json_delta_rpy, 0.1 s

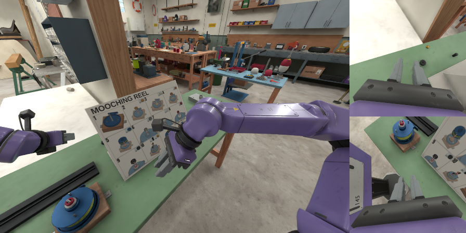R 332 -27 163, -1 58 -81, 100 1 0, 18. L 582 334 139, 77 0 -64, 0 -100 0, 28. Base. Camera 134 -21 495, 79 -20 -58, -25 -97 0

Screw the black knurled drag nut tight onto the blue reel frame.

{}
